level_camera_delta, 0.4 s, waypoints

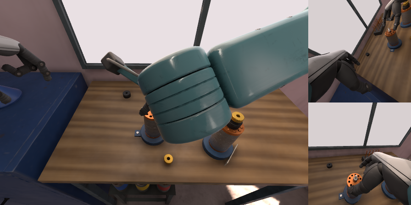R 1 248 242, -41 86 31, 62 2 78, 48, tips 15 3 124, 15 90 125, 6 44 74. L -283 189 235, 0 100 0, -52 0 -86, 48, tips 15 -3 124, 15 -90 125, 6 -44 74. Base. Head 1 46. Camera 1267, 0 72 69, 100 0 0

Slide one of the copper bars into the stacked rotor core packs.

R500488500500500500499t500500500i500501500m500500501 L500500500500500500501t500501500i500500500m500500499 B500500500
